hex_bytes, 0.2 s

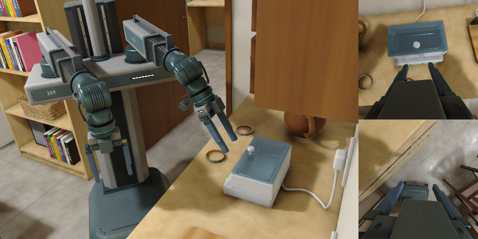R -232 548 700, 0 100 0, -97 0 -26, 80. L 100 517 766, 43 87 -25, -50 0 -86, 55. Camera 625, -4 49 87, 100 9 0

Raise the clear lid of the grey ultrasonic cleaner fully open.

80080080080080080000087980B851800800800800
